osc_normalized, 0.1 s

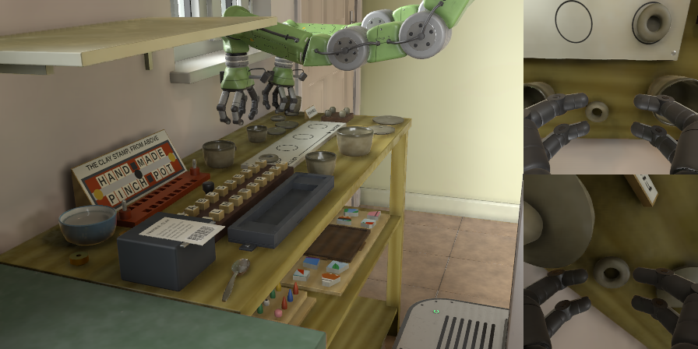R 700 -219 26, 13 9 -99, -78 63 -5, 47, tips 18 -32 131, 18 32 130, -18 32 130, -18 -32 130. L 636 188 88, 0 0 -100, 1 100 0, 48, tips 18 32 131, 18 -32 130, -18 -32 131, -18 32 131. Base. Camera -65 1593 453, 40 -86 -31, -91 -41 -3

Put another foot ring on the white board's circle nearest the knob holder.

[0.001, 0.000, -0.034, 0.000, 0.000, 0.000, 0.25, 0.000, 0.000, 0.000, 0.000, 0.000, 0.000, 0.000, 0.000, 0.000, 0.000, 0.000, 0.000, 0.000, 0.000, 0.000, 0.000, 0.000, 0.000, 0.24, 0.000, 0.000, 0.000, 0.000, 0.000, 0.000, 0.000, 0.000, 0.000, 0.000, 0.000, 0.000, 0.000, 0.000, 0.000]
